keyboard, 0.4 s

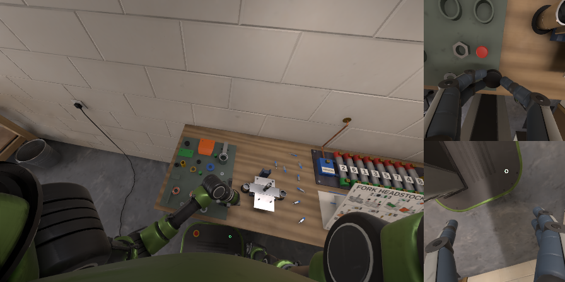R 205 1189 -85, 3 100 8, 37 -9 92, 126, tips 0 -75 146, 12 74 147, -12 74 147. L 75 834 167, -1 100 0, 98 1 -20, 23, tips 0 18 144, 12 -21 146, -12 -22 146. Base. Camera 1727, 0 84 54, 100 0 0

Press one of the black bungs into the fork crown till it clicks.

L> d61 r22 w49 j1 x15
